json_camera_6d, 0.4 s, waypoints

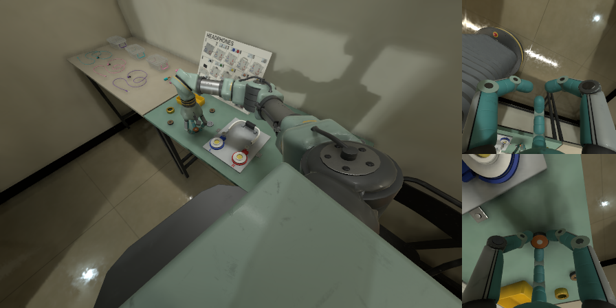R -172 -124 756, 0 57 82, -100 -3 2, 26, tips 0 -20 146, 19 11 146, -18 11 146. L -469 296 261, 0 57 82, -96 23 -16, 22, tips 0 19 133, 17 -10 132, -17 -9 133. Base. Head -41 55. Camera 583, 0 -57 -82
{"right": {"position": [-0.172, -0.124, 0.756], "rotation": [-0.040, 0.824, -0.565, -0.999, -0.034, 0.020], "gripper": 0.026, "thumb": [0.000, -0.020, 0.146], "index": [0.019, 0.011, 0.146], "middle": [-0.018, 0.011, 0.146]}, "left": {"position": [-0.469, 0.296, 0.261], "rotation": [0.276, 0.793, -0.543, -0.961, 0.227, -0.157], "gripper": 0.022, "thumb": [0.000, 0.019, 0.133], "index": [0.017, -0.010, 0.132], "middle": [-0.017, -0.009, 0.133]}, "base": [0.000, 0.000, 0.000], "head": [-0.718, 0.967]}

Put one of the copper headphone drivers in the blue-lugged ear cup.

{"right": {"position": [-0.138, -0.138, 0.690], "rotation": [-0.043, 0.822, -0.568, -0.999, -0.037, 0.023], "gripper": 0.011, "thumb": [0.000, -0.010, 0.142], "index": [0.007, 0.004, 0.141], "middle": [-0.007, 0.004, 0.141]}, "left": {"position": [-0.469, 0.297, 0.260], "rotation": [0.276, 0.793, -0.543, -0.961, 0.226, -0.158], "gripper": 0.022, "thumb": [0.000, 0.018, 0.133], "index": [0.017, -0.010, 0.132], "middle": [-0.016, -0.009, 0.133]}, "base": [0.000, 0.000, 0.000], "head": [-0.716, 0.967]}
